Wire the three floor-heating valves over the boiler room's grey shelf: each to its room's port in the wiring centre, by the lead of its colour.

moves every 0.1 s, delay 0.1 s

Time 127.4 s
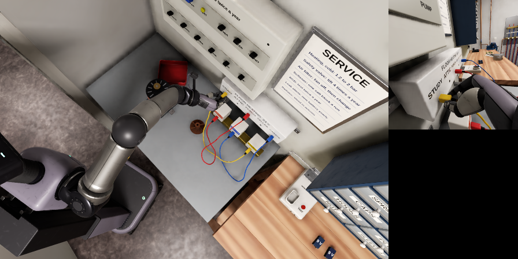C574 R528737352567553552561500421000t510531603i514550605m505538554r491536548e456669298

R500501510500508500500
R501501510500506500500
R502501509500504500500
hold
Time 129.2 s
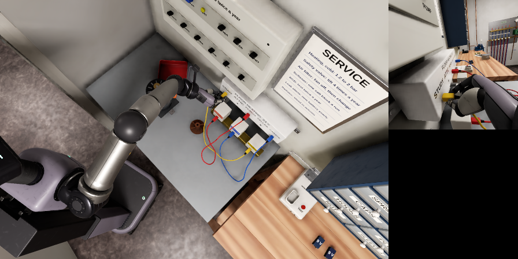C574 R528737353573553544551500414000t507537601i513556606m505538553r491536547e456673302

R502499495500489500500t508517493i505469487
R501499496500490500500t507511496i503478492m500500502r500499502
R501500497500493500500t506497500i501495497m500499504r500499504e497491494
Rt505488501i499506499m500499508r500497506
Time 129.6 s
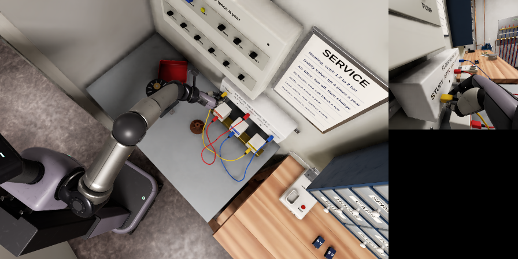C574 R529737352568553551560500420000t508532603i513552606m505537553r491536547e455669299

R499498498500498500500t505494501i500502500m500499505r500499505
R492493494t503486501i499511501m500500503r500499505
R485488487t501486500i500513500m500500502r500499505
R476481479t500488500r500499503
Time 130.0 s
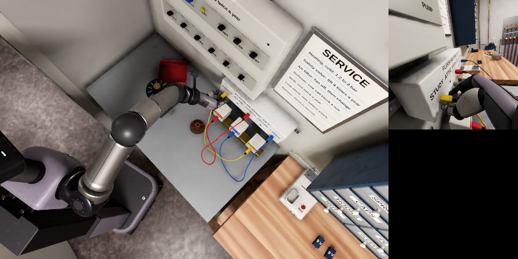C574 R528736351566553553562500422015t513520605i513559606m505536559r491534554e454667297

R467474472i500506500m500500503r500500501
R460469466
R457468464
R459471466
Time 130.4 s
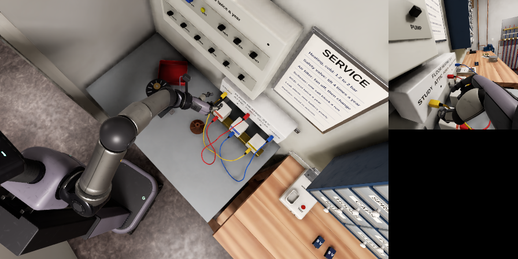C574 R518729342566553553562500422028t513511604i513568605m505536562r491534556e447655289

R463475470
R471481476
R479487483
R487492490
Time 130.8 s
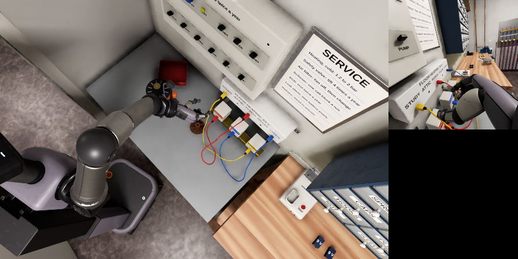C574 R507721333566553553562500422028t513511604i513568606m505536562r491534556e440647280

hold
hold
hold
hold
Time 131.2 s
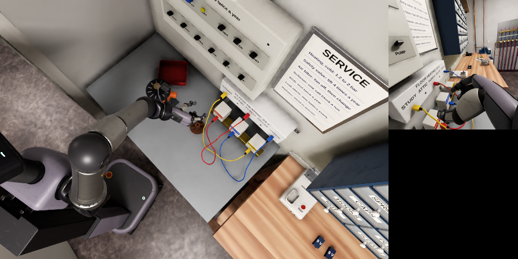C574 R505720331566553553562500422028t513511604i513568606m505536562r491534556e439646278

hold
hold
hold
hold
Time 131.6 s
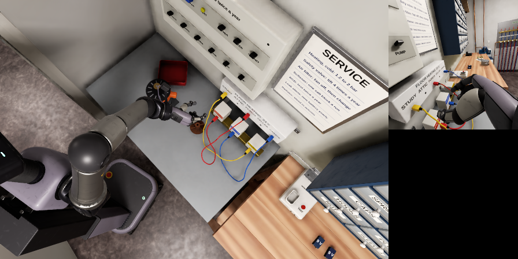C574 R505720331566553553562500422028t513511604i513568606m505536562r491534556e439646278

hold
hold
hold
hold
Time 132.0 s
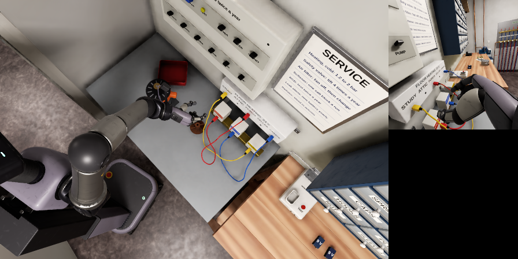C574 R505720331566553553562500422028t513511604i513568606m505536562r491534556e439647278

done
